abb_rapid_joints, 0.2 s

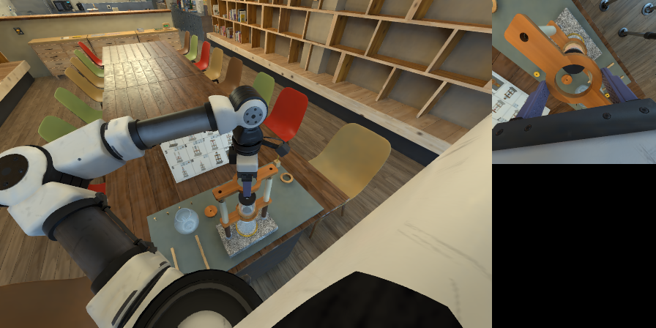R joints -30 104 70 130 66 96 18, 501 -209 1076, 0 0 -100, -85 53 0, 83. Torso joints 671. Base. Head -32 46. Camera 238 -43 1464, 59 -37 -72, -53 -85 0
MoveAbsJ [-29.9,103.6,69.7,130.5,66.5,96.0,17.7], vmax, fine, tool0;
g_MoveTo 83.0;
Set_torso [671.5];
Set_base [0.0,0.0,0.0];
Set_head [-31.9,46.2];

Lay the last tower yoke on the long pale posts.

MoveAbsJ [-29.9,103.3,70.4,130.9,67.1,95.6,17.6], vmax, fine, tool0;
g_MoveTo 73.3;
Set_base [-0.1,0.0,0.0];
